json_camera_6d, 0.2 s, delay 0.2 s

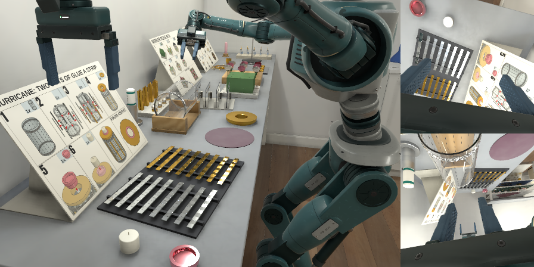R -46 -299 1250, -13 85 -51, 99 12 -4, 35. L -208 -94 575, 0 92 39, -97 -10 22, 110. Base. Camera 459, 0 -92 -40
{"right": {"position": [-0.046, -0.299, 1.250], "rotation": [-0.023, 0.515, 0.857, 0.992, 0.119, -0.045], "gripper": 0.035}, "left": {"position": [-0.208, -0.094, 0.575], "rotation": [-0.246, 0.379, -0.892, -0.969, -0.100, 0.225], "gripper": 0.110}, "base": [0.000, 0.000, 0.000]}

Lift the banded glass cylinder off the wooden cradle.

{"right": {"position": [-0.053, -0.233, 1.309], "rotation": [0.089, 0.592, 0.801, 0.975, 0.113, -0.192], "gripper": 0.035}, "left": {"position": [-0.208, -0.094, 0.575], "rotation": [-0.246, 0.379, -0.892, -0.969, -0.100, 0.225], "gripper": 0.110}, "base": [0.000, 0.000, 0.000]}
